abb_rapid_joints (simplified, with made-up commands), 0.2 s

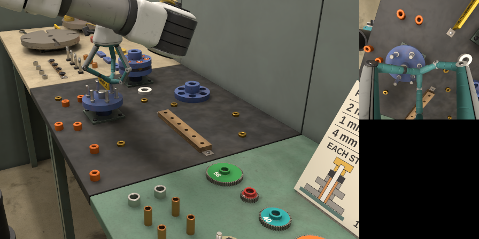R joints 67 22 -83 115 69 -97 106, 460 32 68, -1 0 -100, 96 -28 -1, 0, tips 0 -1 164, 5 3 165, -4 4 165. Torso joints 437. Base. Camera -199 -910 524, 64 63 -44, 70 -71 1
MoveAbsJ [66.8,22.2,-83.4,114.6,69.1,-96.7,106.2], v10, fine, tool0;
g_MoveTo 0.0;
Set_thumb [0.0,-1.5,163.9];
Set_index [4.9,3.2,164.6];
Set_middle [-4.3,3.5,165.2];
Set_torso [436.5];
Set_base [0.0,0.0,0.0];

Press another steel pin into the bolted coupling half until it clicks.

MoveAbsJ [67.1,19.7,-83.1,116.6,69.9,-98.7,110.4], v150, fine, tool0;
g_MoveTo 43.8;
Set_thumb [0.0,24.0,143.2];
Set_index [-26.1,-15.8,137.6];
Set_middle [28.7,-16.4,137.7];
Set_base [0.1,0.2,0.0];
